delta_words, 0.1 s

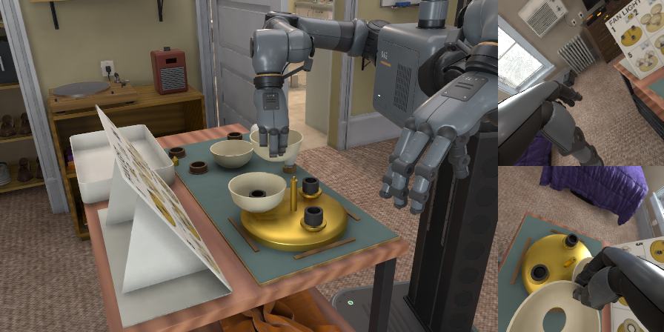R 52 359 884, 0 95 32, 1 32 -95, 0, tips 16 39 123, 24 52 125, 6 53 124, -13 42 57. L 217 241 474, 0 100 0, 88 -1 48, 96, tips 17 13 122, 29 -106 123, 6 -107 125, -18 -107 121. Camera 518, -1 41 91, 100 3 0

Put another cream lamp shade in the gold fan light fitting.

R right 46 down 2 near 29 ccw 6t504524489i499485494m500489494r500499500 L right 0
